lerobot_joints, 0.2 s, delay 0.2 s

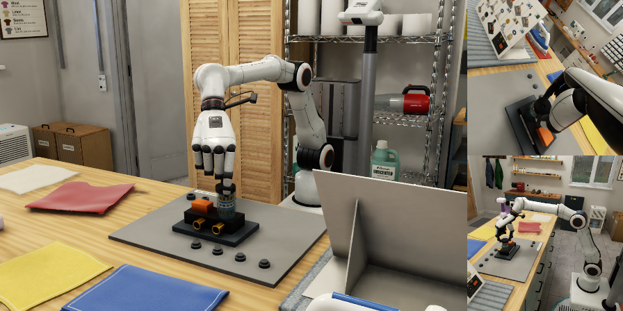R joints 11 20 70 6 76 -70, 716 -14 151, -2 1 -100, 85 53 -1, 26, tips 20 34 176, 22 101 178, 9 61 92, -14 58 82, -30 58 74. Torso joints 376. Base. Camera 1719 571 578, -84 -47 -29, -48 88 -2
{"j1.pos": 10.8, "j2.pos": 19.8, "j3.pos": 70.5, "j4.pos": 6.3, "j5.pos": 76.1, "j6.pos": -70.5, "grip.pos": 19, "thumb_x.pos": 19.6, "thumb_y.pos": 33.7, "thumb_z.pos": 176.3, "index_x.pos": 21.6, "index_y.pos": 100.6, "index_z.pos": 177.7, "middle_x.pos": 9.2, "middle_y.pos": 61.2, "middle_z.pos": 92.1, "ring_x.pos": -13.6, "ring_y.pos": 58.1, "ring_z.pos": 82.0, "little_x.pos": -30.3, "little_y.pos": 57.9, "little_z.pos": 74.5, "t1.pos": 376.2, "forward.pos": 0.0, "left.pos": 0.0, "turn_left.pos": 0.0}

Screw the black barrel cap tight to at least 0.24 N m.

{"j1.pos": 4.7, "j2.pos": 12.5, "j3.pos": 80.3, "j4.pos": -9.4, "j5.pos": 59.2, "j6.pos": -26.0, "grip.pos": 9, "thumb_x.pos": 22.3, "thumb_y.pos": 50.1, "thumb_z.pos": 172.7, "index_x.pos": 23.3, "index_y.pos": 84.4, "index_z.pos": 174.6, "middle_x.pos": 9.2, "middle_y.pos": 62.8, "middle_z.pos": 89.7, "ring_x.pos": -14.8, "ring_y.pos": 60.2, "ring_z.pos": 79.6, "little_x.pos": -30.3, "little_y.pos": 58.8, "little_z.pos": 72.5, "t1.pos": 376.1, "forward.pos": 0.0, "left.pos": 0.0, "turn_left.pos": 0.0}
